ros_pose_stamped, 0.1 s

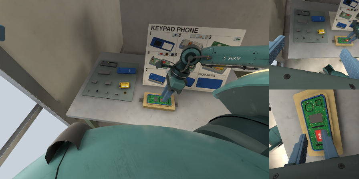R 303 -279 59, -6 33 -94, 81 -53 -24, 28. L 350 115 419, 50 -53 -68, -71 -70 3, 110. Base. Head -25 52. Camera 97 -32 486, 56 -26 -79, -42 -91 0
right_pose: {position: {x: 0.3033, y: -0.2789, z: 0.0587}, orientation: {x: -0.874, y: -0.456, z: -0.048, w: 0.162}}
right_gripper: {position: 0.0280}
left_pose: {position: {x: 0.3503, y: 0.1147, z: 0.4190}, orientation: {x: 0.848, y: -0.348, z: 0.365, w: 0.166}}
left_gripper: {position: 0.1100}
base: {forward: 0.0000, left: 0.0000, turn_left: 0.000}
head: {pan: -0.436, tilt: 0.908}

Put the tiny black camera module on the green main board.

right_pose: {position: {x: 0.3246, y: -0.2495, z: 0.0727}, orientation: {x: -0.865, y: -0.469, z: -0.065, w: 0.166}}
right_gripper: {position: 0.0310}
left_pose: {position: {x: 0.3503, y: 0.1148, z: 0.4189}, orientation: {x: 0.848, y: -0.348, z: 0.365, w: 0.166}}
base: {forward: 0.0000, left: 0.0001, turn_left: 0.000}
